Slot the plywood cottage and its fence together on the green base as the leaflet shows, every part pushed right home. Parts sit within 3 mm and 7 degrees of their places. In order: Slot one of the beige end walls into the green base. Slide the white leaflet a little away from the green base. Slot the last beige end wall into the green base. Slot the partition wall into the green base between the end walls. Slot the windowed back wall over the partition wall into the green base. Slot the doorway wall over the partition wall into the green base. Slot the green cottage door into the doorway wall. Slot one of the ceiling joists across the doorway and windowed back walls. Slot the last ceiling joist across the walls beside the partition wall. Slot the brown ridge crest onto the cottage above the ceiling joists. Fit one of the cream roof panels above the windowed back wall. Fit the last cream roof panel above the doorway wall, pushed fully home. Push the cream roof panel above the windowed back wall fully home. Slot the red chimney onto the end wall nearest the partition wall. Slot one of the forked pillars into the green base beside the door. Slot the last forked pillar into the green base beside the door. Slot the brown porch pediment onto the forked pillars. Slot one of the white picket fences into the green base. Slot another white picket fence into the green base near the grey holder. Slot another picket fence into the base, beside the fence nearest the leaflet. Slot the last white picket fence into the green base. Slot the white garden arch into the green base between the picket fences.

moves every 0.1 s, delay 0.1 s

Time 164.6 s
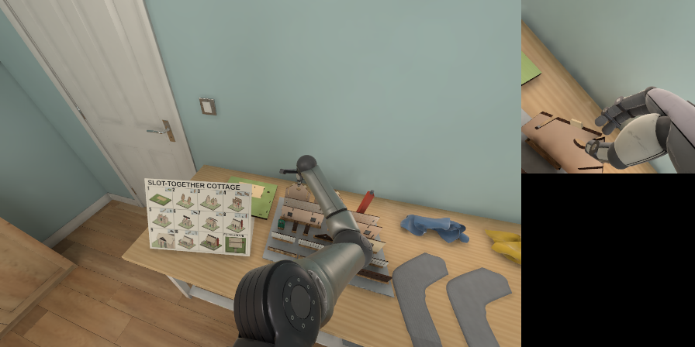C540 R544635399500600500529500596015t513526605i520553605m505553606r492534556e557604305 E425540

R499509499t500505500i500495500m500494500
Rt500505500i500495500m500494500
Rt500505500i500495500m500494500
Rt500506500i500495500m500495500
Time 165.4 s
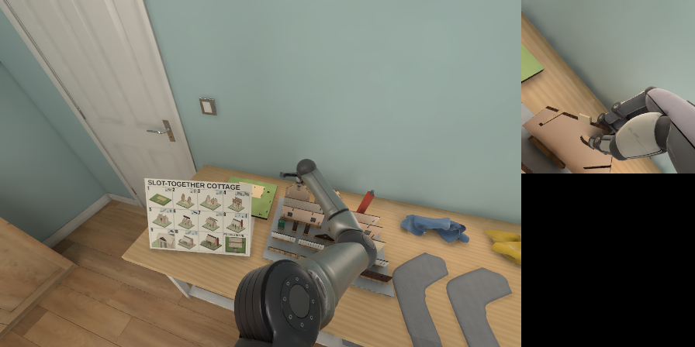C540 R545638399500600500529500596000t513532605i520545606m505545606r492534556e559602304 E425540

hold
Ri499493498m499491496r500500498
R498495499t501514495r500500498
R499489499r500500498e505488502
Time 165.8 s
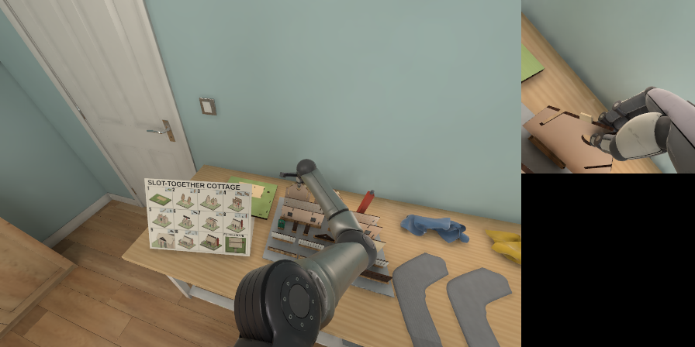C540 R545638399500600500529500596000t513534604i520546605m505545606r492534552e559603304 E425540

R498480499e507482503
R498473499i498494497r500500498
R497465499500498500500
R496459500500495500500
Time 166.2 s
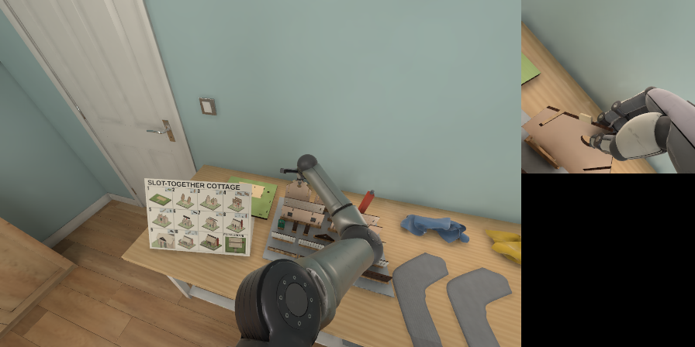C540 R544631398500600500529500596000t512533605i520545605m504544606r492534550e560598304 E425540

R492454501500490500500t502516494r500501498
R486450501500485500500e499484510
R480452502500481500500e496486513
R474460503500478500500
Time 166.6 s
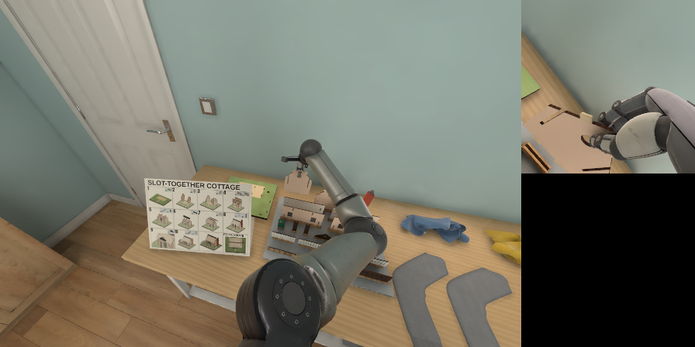C540 R542616399500600500516500599000t513533605i520545605m504544606r492534548e561592306 E425540

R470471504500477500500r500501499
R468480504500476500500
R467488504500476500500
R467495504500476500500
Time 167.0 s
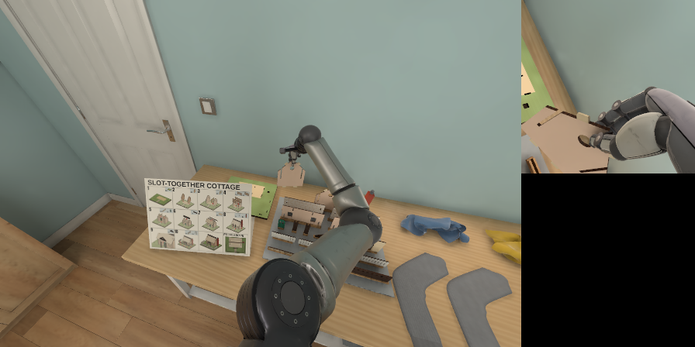C540 R532606400500600500489500599000t513535604i520544605m504543605r492535547e559588311 E425540

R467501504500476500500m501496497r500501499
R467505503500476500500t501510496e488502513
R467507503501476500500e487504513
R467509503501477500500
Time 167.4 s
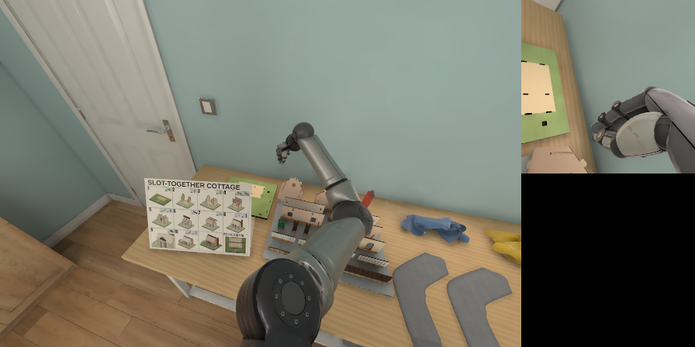C540 R521606402500600499461501592000t514538603i520544604m506541604r492536546e556588315 E425540

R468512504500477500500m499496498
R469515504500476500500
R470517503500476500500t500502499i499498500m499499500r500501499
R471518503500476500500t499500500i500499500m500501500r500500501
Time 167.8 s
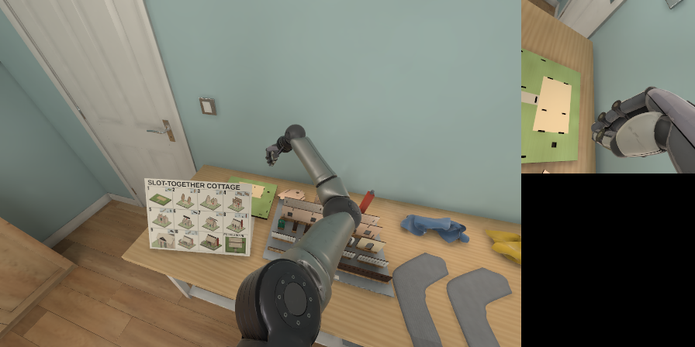C540 R510611404500600500437500577000t514539603i520544605m505541604r492536546e551588319 E425540

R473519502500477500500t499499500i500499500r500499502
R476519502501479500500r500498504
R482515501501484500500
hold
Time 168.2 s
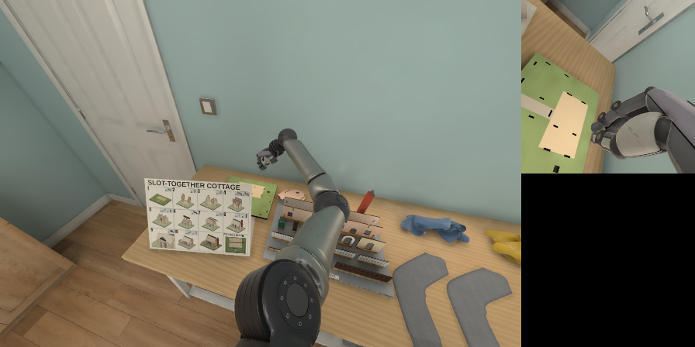C540 R502618405500600500418500558000t513537604i520545605m505542604r492535549e546588324 E425540

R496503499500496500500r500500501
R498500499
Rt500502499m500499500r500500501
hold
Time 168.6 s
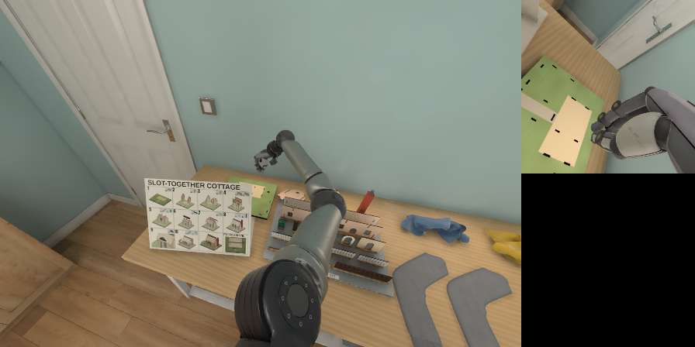C540 R500619405500600500415500553000t513537604i520545605m505542604r492535550e544588325 E425540

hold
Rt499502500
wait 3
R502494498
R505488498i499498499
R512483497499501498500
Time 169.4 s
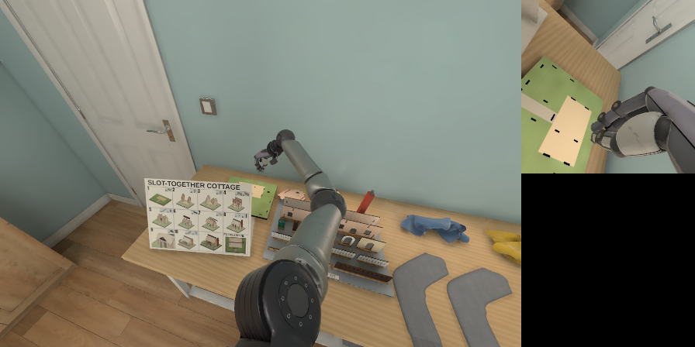C540 R501619405500600500415500553000t514537604i520545605m505542605r492535551e544588325 E425540

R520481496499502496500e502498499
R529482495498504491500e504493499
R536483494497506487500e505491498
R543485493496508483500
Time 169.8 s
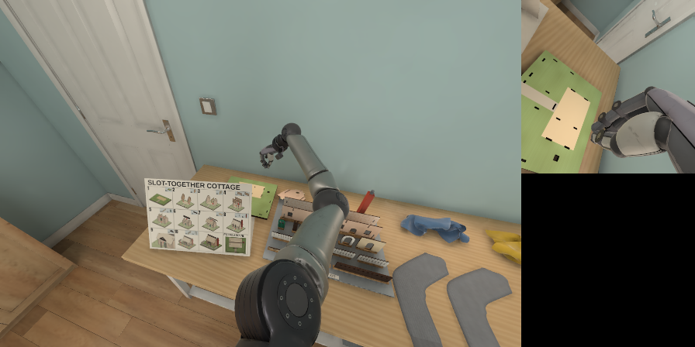C540 R508613404506600498417506556000t513537604i520545605m505542605r492535551e545587325 E425540

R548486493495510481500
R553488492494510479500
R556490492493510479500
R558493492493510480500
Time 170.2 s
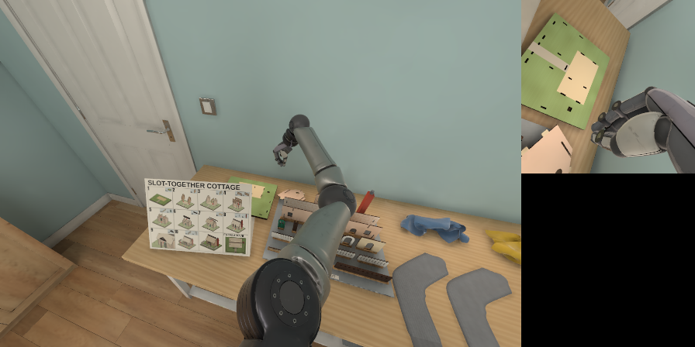C540 R526608401528596490427527563000t513537604i520545605m505542605r492535551e548582324 E425540

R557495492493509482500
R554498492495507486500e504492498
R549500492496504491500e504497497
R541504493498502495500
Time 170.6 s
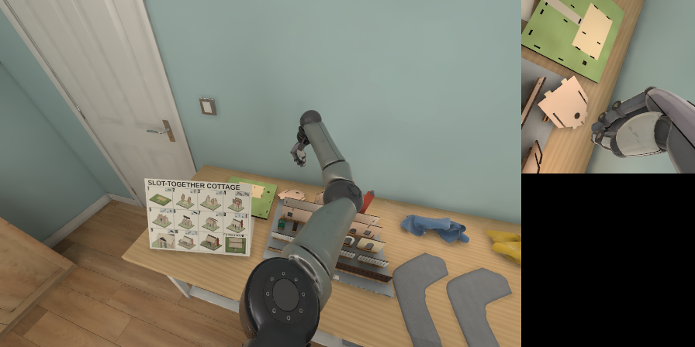C540 R546607399544587480441545567000t513537604i520545605m505542605r492535551e550577323 E425540

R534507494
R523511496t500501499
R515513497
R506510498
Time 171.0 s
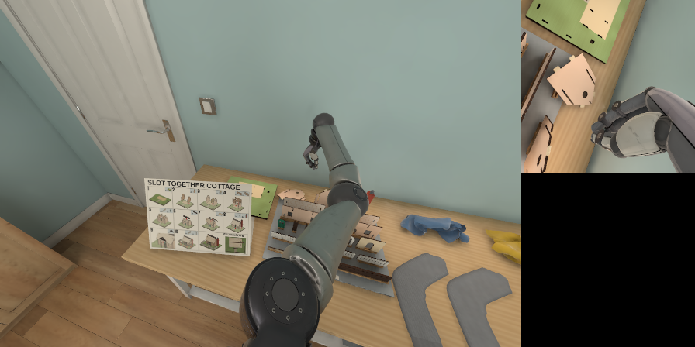C540 R558610397546586478443548567000t514537604i520545605m505542604r492535551e552577321 E425540

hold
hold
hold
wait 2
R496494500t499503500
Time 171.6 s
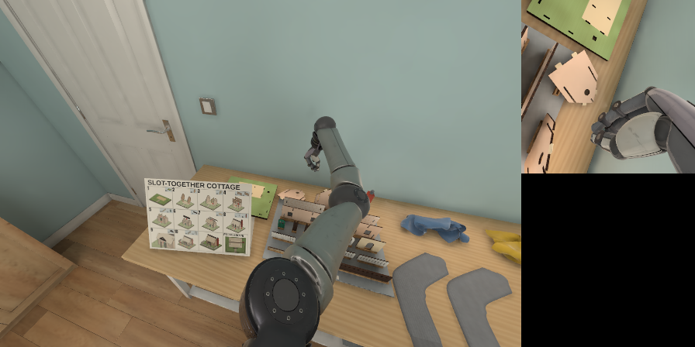C540 R559612397546586478443548567000t514536603i520544605m505542604r492535551e553578320 E425540

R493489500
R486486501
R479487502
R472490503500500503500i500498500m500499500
